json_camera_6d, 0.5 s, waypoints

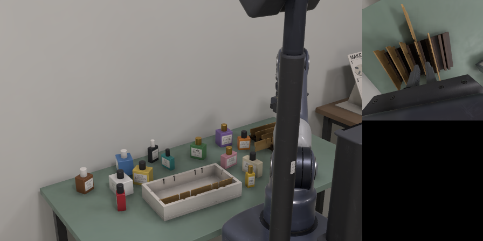R 402 31 1993, 2 92 39, 51 33 -79, 17. Base. Camera 899, -2 -92 -39
{"arm": {"position": [0.402, 0.031, 1.993], "rotation": [0.859, -0.215, 0.465, 0.512, 0.327, -0.794], "gripper": 0.017}, "base": [0.000, 0.000, 0.000]}

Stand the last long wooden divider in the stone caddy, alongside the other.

{"arm": {"position": [0.401, 0.058, 2.003], "rotation": [0.855, -0.216, 0.472, 0.519, 0.324, -0.791], "gripper": 0.017}, "base": [0.000, 0.000, 0.001]}
